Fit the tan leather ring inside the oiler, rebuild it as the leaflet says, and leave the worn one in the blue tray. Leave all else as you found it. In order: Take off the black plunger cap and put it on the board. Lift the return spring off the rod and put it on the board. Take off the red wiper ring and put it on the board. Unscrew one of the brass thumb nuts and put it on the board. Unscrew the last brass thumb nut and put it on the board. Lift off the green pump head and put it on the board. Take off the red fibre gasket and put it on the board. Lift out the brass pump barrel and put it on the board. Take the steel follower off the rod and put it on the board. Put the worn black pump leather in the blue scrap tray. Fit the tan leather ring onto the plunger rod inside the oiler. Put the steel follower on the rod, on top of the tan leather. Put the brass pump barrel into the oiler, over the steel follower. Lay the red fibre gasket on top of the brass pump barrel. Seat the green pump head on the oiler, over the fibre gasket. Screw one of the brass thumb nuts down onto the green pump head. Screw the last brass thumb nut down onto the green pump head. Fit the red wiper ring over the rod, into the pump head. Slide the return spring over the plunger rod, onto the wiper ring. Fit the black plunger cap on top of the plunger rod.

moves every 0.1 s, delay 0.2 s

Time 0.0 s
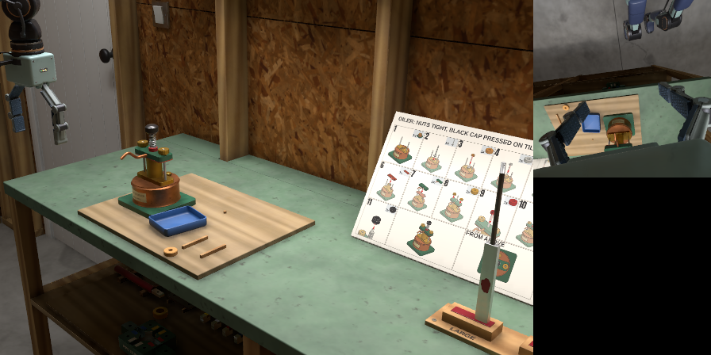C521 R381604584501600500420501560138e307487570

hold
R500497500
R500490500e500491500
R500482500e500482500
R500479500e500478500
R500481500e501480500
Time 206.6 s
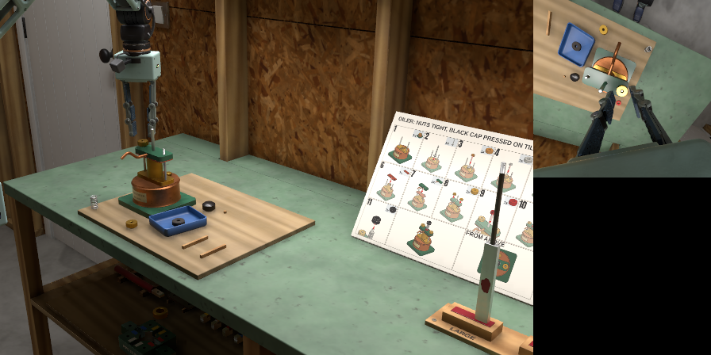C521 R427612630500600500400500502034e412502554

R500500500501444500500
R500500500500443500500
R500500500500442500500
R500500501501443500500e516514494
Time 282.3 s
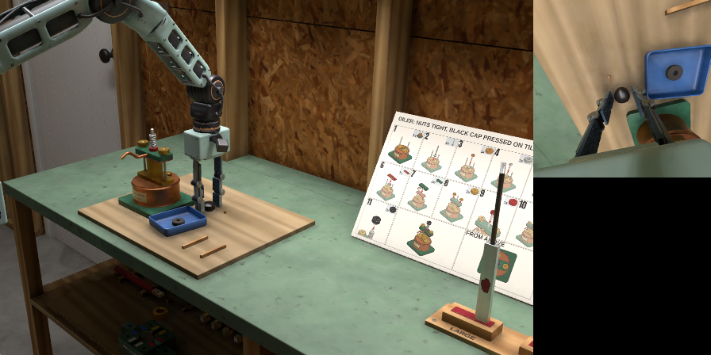C521 R468653613500600500430500428041e429527558

hold
hold
R500498500
R500488500
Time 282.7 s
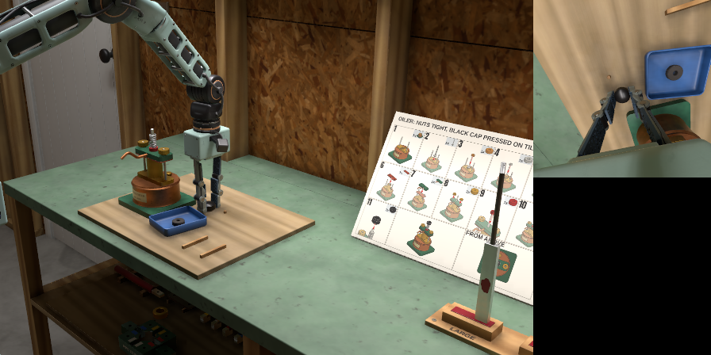C521 R468653613500600500430500428030e429527558

R499475500
R497460501
R495451502
R491448503
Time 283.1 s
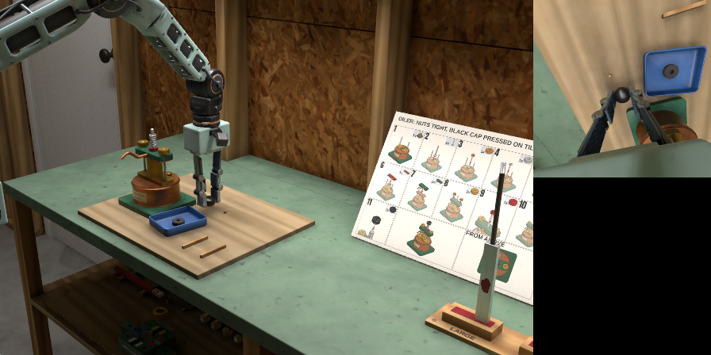C521 R468648613500600500430500428030e427523557

R487447504
R481448506
R476454507
R470459509
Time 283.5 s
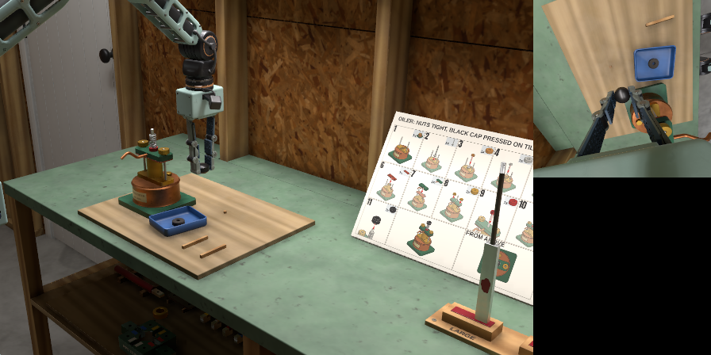C521 R464626614501600501430501429030e421509552

R463463511
R458471513
R457480513
R464490511
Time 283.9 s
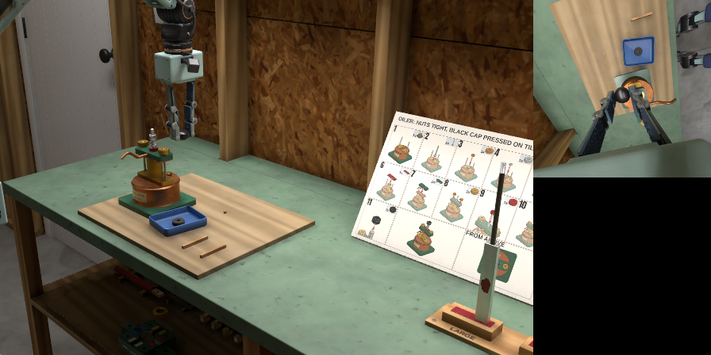C521 R451607618500600501430501429030e410498550

R474497508
R487500504
hold
hold
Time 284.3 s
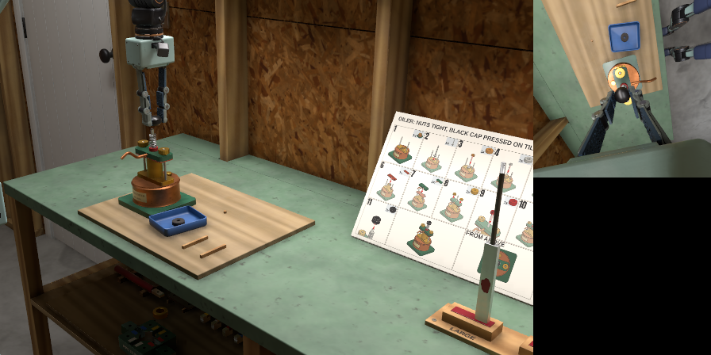C521 R436602622500600500430501429030e403493550

hold
R500505500
R500509500
R500511500
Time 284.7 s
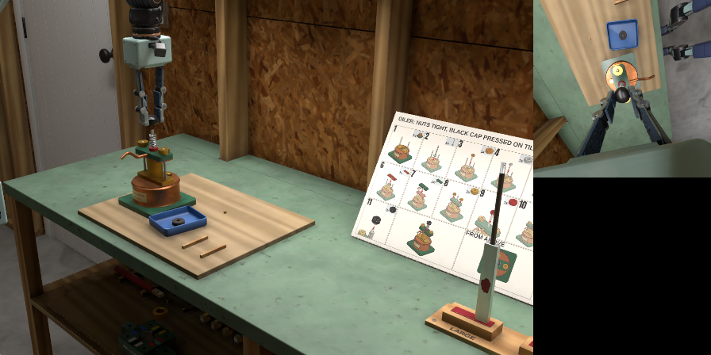C521 R435602623500600501430500429030e402493551

R500510500
R500509500
R501508500
R501507500
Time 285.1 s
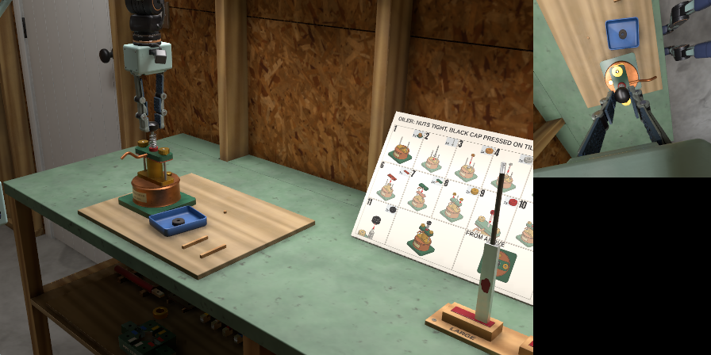C521 R435606623500600500430500429030e404494552

R500508500
R500505500499499500500
R500500500
R500495499
